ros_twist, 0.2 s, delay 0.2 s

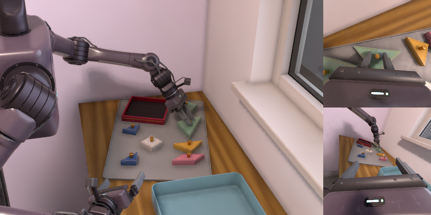R 297 -158 154, 54 84 -7, 78 -46 43, 110. L 649 287 46, 50 -33 -80, -56 -83 0, 33. Base. Camera 137 -1140 959, 23 84 -49, 97 -26 1

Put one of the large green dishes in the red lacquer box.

right_twist: {linear: {x: 0.000, y: 0.000, z: 0.000}, angular: {x: 0.00, y: 0.00, z: 0.00}}
right_gripper: {position: 0.110}
left_twist: {linear: {x: 0.000, y: 0.000, z: 0.000}, angular: {x: 0.00, y: 0.00, z: 0.00}}
left_gripper: {position: 0.000}
cmd_vel: {linear: {x: 0.000, y: 0.000}, angular: {z: 0.00}}
